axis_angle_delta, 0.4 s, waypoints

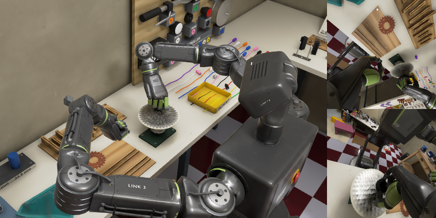R 493 -135 138, 0 -1 -100, -92 40 -1, 20, tips 16 22 106, 17 71 107, 6 44 68, -9 39 61, -20 39 55. L 467 67 224, -3 -98 -20, 11 -21 97, 0, tips 32 -78 94, 29 -110 121, 5 -40 64, -10 -37 59, -22 -38 55. Base. Camera -211 768 1067, 47 -62 -63, -77 -64 5

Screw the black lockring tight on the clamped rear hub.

right position: 0.1 -0.2 0.1; rotation: 0.00 0.01 -1.00 43.3; gripper: 0.5; thumb: 0.1 1.0 -0.3; index: 0.2 -1.1 -0.4; middle: 0.0 0.0 -0.4; ring: -0.1 0.1 -0.3; little: 0.0 0.1 -0.3
left position: 0.0 -0.1 0.0; rotation: 0.99 -0.16 0.05 0.1; thumb: 0.0 0.0 0.0; index: 0.0 0.0 0.0; middle: 0.0 0.0 0.1; ring: 0.0 0.0 0.0; little: 0.0 0.1 0.0
base: 0.0 0.0 0.0
